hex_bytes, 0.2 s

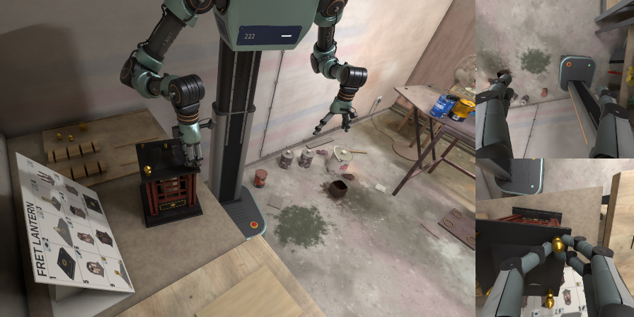R -86 575 610, 3 100 -4, 52 -5 -86, 6, tips 0 -11 144, 12 18 147, -12 5 144. L 458 613 906, 0 100 0, -94 0 -34, 126, tips 0 75 145, 12 -74 147, -12 -74 147. Base. Camera 1669, 7 67 74, 99 -11 0

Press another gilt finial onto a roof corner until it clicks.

8018057F8800800800CA380078280D8008698018008B1818800800800800800800000800800800800800800800800800800800800
